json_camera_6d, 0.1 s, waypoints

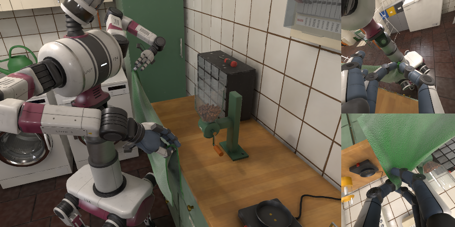R 4 108 821, 66 34 67, -23 -76 61, 0, tips 0 -4 145, 23 -6 143, 0 13 149, -23 -6 143. L -210 -265 1508, -60 73 -33, -42 6 90, 2, tips 0 11 144, 23 -78 145, 0 -9 146, -23 -78 145. Camera 1640, -6 -87 -49
{"right": {"position": [0.004, 0.108, 0.821], "rotation": [-0.718, 0.555, 0.420, -0.231, -0.759, 0.608], "gripper": 0.000, "thumb": [0.000, -0.004, 0.145], "index": [0.023, -0.006, 0.143], "middle": [0.000, 0.013, 0.149], "ring": [-0.023, -0.006, 0.143]}, "left": {"position": [-0.210, -0.265, 1.508], "rotation": [-0.676, -0.685, -0.270, -0.422, 0.059, 0.905], "gripper": 0.002, "thumb": [0.000, 0.011, 0.144], "index": [0.023, -0.078, 0.145], "middle": [0.000, -0.009, 0.146], "ring": [-0.023, -0.078, 0.145]}}

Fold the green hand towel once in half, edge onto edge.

{"right": {"position": [0.004, 0.105, 0.820], "rotation": [-0.719, 0.550, 0.426, -0.224, -0.763, 0.606], "gripper": 0.000, "thumb": [0.000, 0.010, 0.138], "index": [0.023, -0.006, 0.143], "middle": [0.000, -0.002, 0.143], "ring": [-0.023, -0.005, 0.144]}, "left": {"position": [-0.210, -0.269, 1.506], "rotation": [-0.676, -0.685, -0.270, -0.422, 0.060, 0.905], "gripper": 0.000, "thumb": [0.000, 0.006, 0.142], "index": [0.023, -0.077, 0.145], "middle": [0.000, 0.000, 0.143], "ring": [-0.023, -0.080, 0.145]}}
